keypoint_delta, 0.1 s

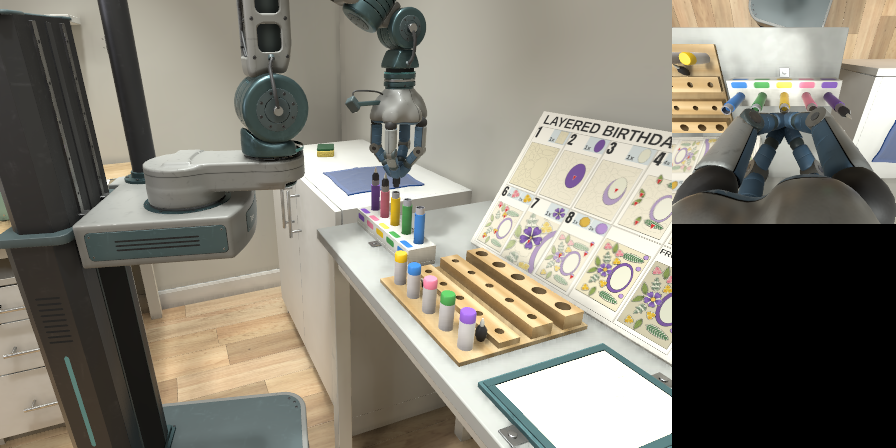R 119 243 878, 0 100 0, 42 0 91, 0, tips 0 -9 158, 10 0 157, 0 10 158, -9 0 158. Base. Camera 406, -1 38 92, 100 3 0

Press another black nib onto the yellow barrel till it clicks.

R500505500500500500500500500t500508496i490501495m499485492r513501493 B500500500
